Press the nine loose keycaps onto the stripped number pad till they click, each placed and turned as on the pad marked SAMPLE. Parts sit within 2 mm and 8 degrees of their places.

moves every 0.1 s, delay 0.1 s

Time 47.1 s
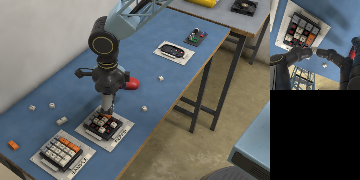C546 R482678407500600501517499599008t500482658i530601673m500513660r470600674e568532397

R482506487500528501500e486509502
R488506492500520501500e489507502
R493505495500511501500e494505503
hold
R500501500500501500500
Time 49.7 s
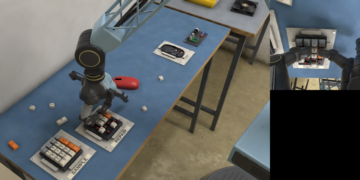C546 R473685403500600501557500582016t500479658i530612667m500518660r470611667e560538398

Ri500510492r500510492
hold
Ri500504497
Rr500501499
Rr500501499
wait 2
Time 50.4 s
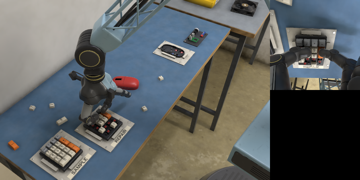C546 R473685403500600501557500582016t500479658i530625657m500519660r470624657e560538398

Re500501507
Re500502512
R500500500e501502515
Re501503515
Re501503515
Re501503515
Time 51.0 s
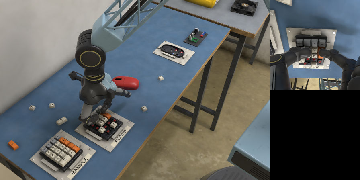C546 R473685402500600501557499582016t500479658i530625657m500519660r470625657e560538404

Re501503515
R500497500
R500494501
R501493501502500501500
R502496503504500503500
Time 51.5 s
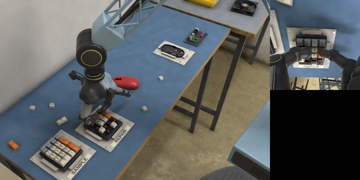C546 R473684403500600501557500582016t500479658i530625657m500519660r470625657e561539409

R504498506509499507500
R505499510515499511500e513486475
R506499510517499512500e513486473
R505501508514499510500e508491478
R502504505509499507500e503496483
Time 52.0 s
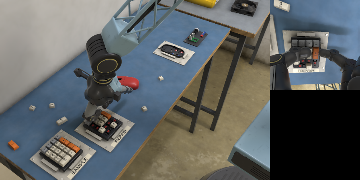C546 R475683407485597520556492582016t500479658i530625657m500519660r470625657e567533398

R500508501e496501490
R498510499502500501500e493504496
R498509498t500499501e492505501
R498509499e493505503
R499508500t500496505e494504502
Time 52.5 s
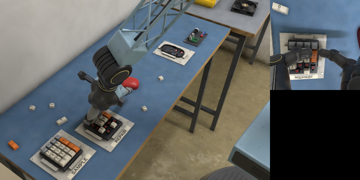C546 R475685407481595525556490582013t500482654i530624657m500519660r470625657e566533396

Rt500494506
Rt500493507
Rt500492508
Rt500490508m500501500
R500501501t500488509m500502500
R500495500t500487509
